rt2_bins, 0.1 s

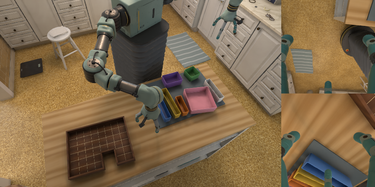R 544 -378 109, 0 0 -100, -98 19 0, 117, tips 0 -70 148, 56 32 148, -56 32 149. L 424 400 224, 0 0 -100, 26 -97 0, 142, tips 0 82 147, 71 -41 147, -71 -41 147. Base. Camera 805 -668 945, -42 36 -83, 66 75 -1

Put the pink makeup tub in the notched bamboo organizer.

0 128 135 127 128 127 123 22 128 128 128 128 128 128 128 128 128 128 128 128 128 128 128 0 128 128 128 128 128 128 128 128 128 128 128 128
